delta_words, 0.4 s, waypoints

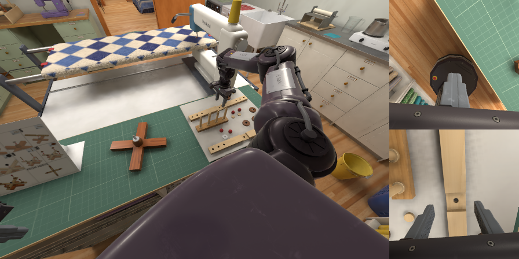R 169 583 644, -1 100 0, -47 0 88, 62. L -421 396 -20, 0 100 0, 28 0 96, 0. Base. Head -44 54. Camera 662, 0 81 58, 100 0 0

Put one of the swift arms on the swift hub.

R right 11 down 4 away 7 cw 1 open 1 L near 1 tipaway 0 B500500500
